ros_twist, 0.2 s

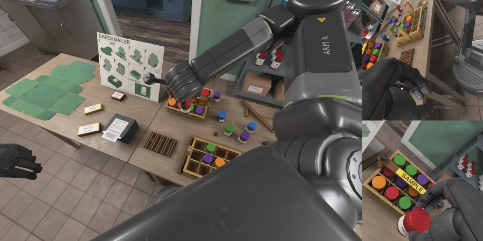R 369 -213 1053, 3 -2 -100, 74 -67 3, 34, tips 15 21 124, 24 70 126, 6 70 125, -10 43 56, -22 42 51. L 334 320 1048, 0 0 -100, 33 94 0, 10, tips 15 -34 125, 24 -60 125, 6 -59 125, -10 -40 66, -21 -39 59. Base. Head -27 56. Camera 55 -32 1459, 50 -25 -83, -45 -89 0

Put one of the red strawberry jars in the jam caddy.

right_twist: {linear: {x: -0.170, y: 0.097, z: -0.084}, angular: {x: -0.02, y: -0.02, z: -0.58}}
right_gripper: {position: 0.019}
right_thumb: {thumb_x: 0.000, thumb_y: 0.000, thumb_z: 0.000}
right_index: {index_x: 0.000, index_y: 0.000, index_z: 0.000}
right_middle: {middle_x: 0.000, middle_y: 0.000, middle_z: 0.000}
right_ring: {ring_x: 0.000, ring_y: 0.000, ring_z: 0.000}
right_little: {little_x: 0.000, little_y: 0.000, little_z: 0.000}
left_twist: {linear: {x: 0.000, y: 0.002, z: 0.000}, angular: {x: 0.00, y: 0.00, z: 0.00}}
left_gripper: {position: 0.010}
left_thumb: {thumb_x: 0.000, thumb_y: 0.000, thumb_z: 0.000}
left_index: {index_x: 0.000, index_y: 0.000, index_z: 0.000}
left_middle: {middle_x: 0.000, middle_y: 0.000, middle_z: 0.000}
left_ring: {ring_x: 0.000, ring_y: 0.000, ring_z: 0.000}
left_little: {little_x: 0.000, little_y: 0.000, little_z: 0.000}
cmd_vel: {linear: {x: 0.000, y: 0.000}, angular: {z: 0.00}}
head: {pan: 0.00, tilt: 0.00}
